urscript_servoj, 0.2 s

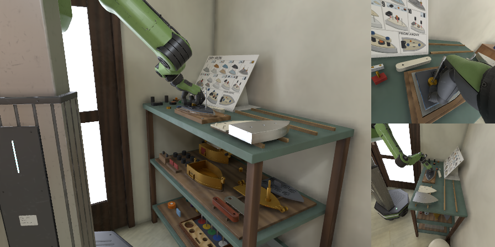R joints -19 45 106 -90 126, 336 -503 837, 27 -13 -95, -27 -96 5, 9, tips 15 29 107, 18 63 107, 6 43 68, -10 41 60. Torso joints 761. Base. Camera -768 -403 1050, 96 -5 -26, -5 -100 -1
servoj([-0.3274, 0.7908, 1.8561, -1.5649, 2.1935])
rq_move(230)
set_thumb([0.015, 0.029, 0.107])
set_index([0.018, 0.063, 0.107])
set_middle([0.006, 0.043, 0.068])
set_ring([-0.010, 0.041, 0.060])
set_torso([0.761])
set_base([0.000, 0.000, 0.0000])

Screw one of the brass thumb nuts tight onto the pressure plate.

servoj([-0.1211, 0.6884, 1.7168, -1.8348, 2.3497])
rq_move(255)
set_thumb([0.018, 0.036, 0.103])
set_index([0.019, 0.057, 0.105])
set_middle([0.006, 0.043, 0.066])
set_ring([-0.010, 0.041, 0.059])
